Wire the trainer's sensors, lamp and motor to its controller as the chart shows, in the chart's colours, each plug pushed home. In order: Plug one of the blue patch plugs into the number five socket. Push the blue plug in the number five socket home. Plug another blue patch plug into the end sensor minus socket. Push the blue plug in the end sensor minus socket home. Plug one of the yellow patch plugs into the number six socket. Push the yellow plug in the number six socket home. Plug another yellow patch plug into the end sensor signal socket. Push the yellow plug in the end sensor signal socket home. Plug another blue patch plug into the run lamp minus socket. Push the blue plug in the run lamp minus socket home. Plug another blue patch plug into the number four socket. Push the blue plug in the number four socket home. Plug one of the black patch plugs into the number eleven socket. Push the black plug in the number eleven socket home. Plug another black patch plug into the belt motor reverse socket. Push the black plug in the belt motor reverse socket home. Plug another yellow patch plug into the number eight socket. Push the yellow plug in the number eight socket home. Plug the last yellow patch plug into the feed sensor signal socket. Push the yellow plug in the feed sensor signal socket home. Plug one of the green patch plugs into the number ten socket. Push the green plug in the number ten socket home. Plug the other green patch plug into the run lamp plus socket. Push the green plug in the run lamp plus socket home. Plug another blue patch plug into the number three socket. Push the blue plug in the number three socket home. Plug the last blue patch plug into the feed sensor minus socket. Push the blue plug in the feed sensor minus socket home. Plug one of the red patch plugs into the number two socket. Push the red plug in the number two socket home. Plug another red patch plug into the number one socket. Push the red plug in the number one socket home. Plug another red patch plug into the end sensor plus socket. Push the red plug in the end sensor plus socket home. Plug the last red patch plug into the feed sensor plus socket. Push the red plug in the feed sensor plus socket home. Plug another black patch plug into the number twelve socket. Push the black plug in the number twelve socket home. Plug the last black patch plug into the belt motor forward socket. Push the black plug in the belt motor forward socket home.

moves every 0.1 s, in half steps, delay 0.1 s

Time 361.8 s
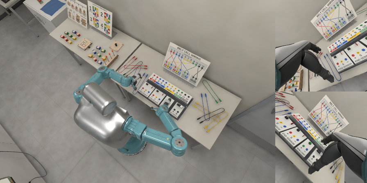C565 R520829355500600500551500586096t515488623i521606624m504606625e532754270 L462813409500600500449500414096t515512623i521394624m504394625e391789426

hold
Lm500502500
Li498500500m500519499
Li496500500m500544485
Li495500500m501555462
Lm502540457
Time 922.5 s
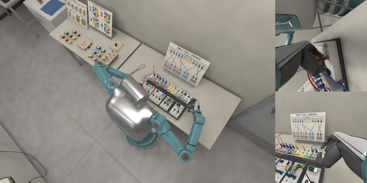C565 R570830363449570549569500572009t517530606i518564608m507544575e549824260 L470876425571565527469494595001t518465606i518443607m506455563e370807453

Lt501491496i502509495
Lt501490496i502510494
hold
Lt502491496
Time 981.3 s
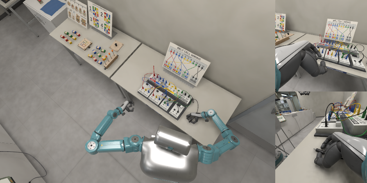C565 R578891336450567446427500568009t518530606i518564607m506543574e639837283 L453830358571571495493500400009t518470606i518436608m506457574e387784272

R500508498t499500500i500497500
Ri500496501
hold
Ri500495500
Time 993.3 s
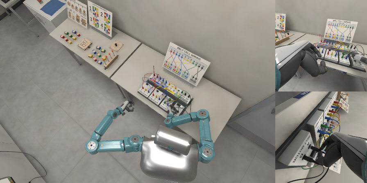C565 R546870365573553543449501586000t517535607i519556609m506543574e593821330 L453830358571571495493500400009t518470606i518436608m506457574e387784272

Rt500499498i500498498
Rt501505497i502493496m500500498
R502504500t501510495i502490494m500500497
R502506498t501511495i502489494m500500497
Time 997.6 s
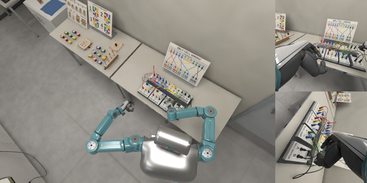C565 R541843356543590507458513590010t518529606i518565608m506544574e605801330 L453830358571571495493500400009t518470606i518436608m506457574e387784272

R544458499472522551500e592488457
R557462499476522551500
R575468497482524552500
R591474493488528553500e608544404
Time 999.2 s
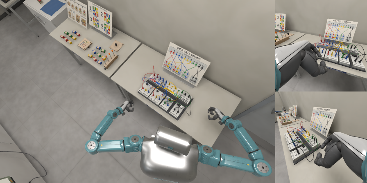C565 R608831335433573510517502598010t518529606i518565608m506544574e650783234 L453830358571571495493500400009t518470606i518436608m506457574e387784272

R524498485503512504500e487500470
Re495498487
hold
hold
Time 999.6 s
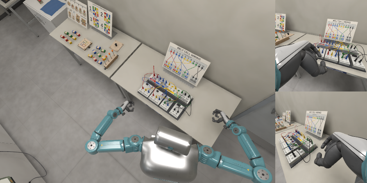C565 R612830332431571518525500597010t518529606i518565608m506544574e648783230 L453830358571571495493500400009t518470606i518436608m506457574e387784272

hold
hold
R500500500
hold
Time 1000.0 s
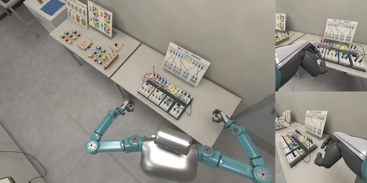C565 R612830332431571517525500597010t518529606i518565608m506544574e648783230 L453830358571571495493500400009t518470606i518436608m506457574e387784272

hold
hold
hold
hold
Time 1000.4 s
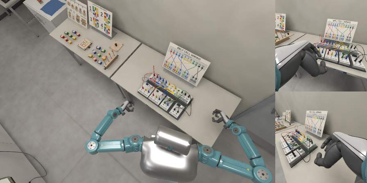C565 R612830332431571517525500597010t518529606i518565608m506544574e648783230 L453830358571571495493500400009t518470606i518436608m506457574e387784272

done
